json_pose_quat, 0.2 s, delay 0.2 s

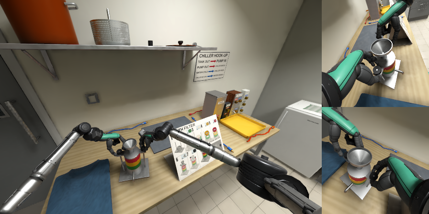R 540 35 189, -11 32 -94, 94 35 1, 22, tips 14 29 124, 24 66 126, 6 66 125, -10 40 62, -21 39 56. L 537 170 189, -23 -24 -94, -71 70 0, 36, tips 15 -21 124, 24 -72 125, 7 -72 125, -10 -40 66, -22 -39 59. Base. Camera 92 -11 683, 88 -11 -46, -12 -99 0
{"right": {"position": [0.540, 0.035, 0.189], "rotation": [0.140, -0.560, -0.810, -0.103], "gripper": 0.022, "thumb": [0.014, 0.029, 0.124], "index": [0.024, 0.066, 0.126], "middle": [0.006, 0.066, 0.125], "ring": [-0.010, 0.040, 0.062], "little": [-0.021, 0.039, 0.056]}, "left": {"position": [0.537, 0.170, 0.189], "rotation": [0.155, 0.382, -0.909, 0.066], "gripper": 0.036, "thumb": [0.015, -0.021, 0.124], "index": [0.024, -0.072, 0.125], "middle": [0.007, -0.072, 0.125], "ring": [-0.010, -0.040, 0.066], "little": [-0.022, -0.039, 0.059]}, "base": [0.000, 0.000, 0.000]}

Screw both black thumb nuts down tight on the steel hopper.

{"right": {"position": [0.539, 0.035, 0.189], "rotation": [0.093, -0.829, -0.531, -0.150], "gripper": 0.007, "thumb": [0.016, 0.043, 0.120], "index": [0.022, 0.056, 0.122], "middle": [0.006, 0.058, 0.122], "ring": [-0.010, 0.041, 0.057], "little": [-0.021, 0.041, 0.052]}, "left": {"position": [0.536, 0.169, 0.189], "gripper": 0.035, "ring": [-0.010, -0.040, 0.065], "little": [-0.021, -0.039, 0.059]}}
